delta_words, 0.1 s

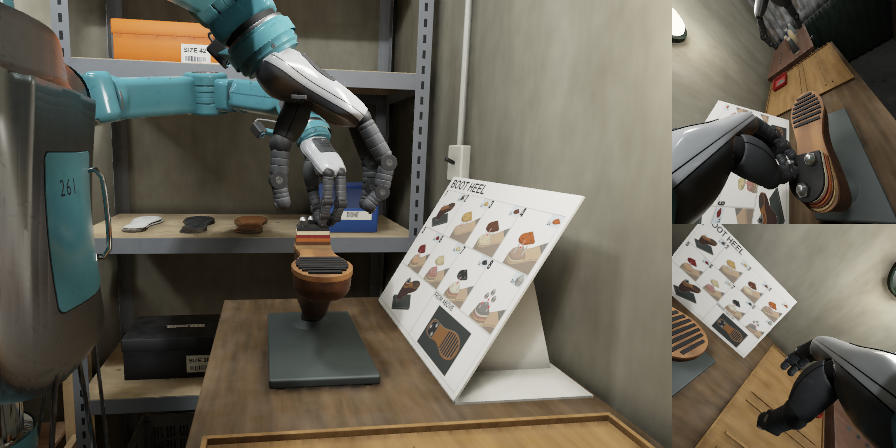R -9 47 485, 0 100 0, 99 0 14, 69, tips 15 5 124, 21 89 126, 4 89 125. L -19 114 821, 0 100 1, -58 -1 82, 7, tips 15 -35 125, 24 -58 125, 6 -57 125. Base. Camera 314, 0 15 99, 100 -2 0

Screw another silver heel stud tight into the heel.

R down 1 near 1 tipaway 0t501500500i500500500m500499500 L down 2 near 2 cw 24 close 7t499484495i499507497m500507497 B500500500
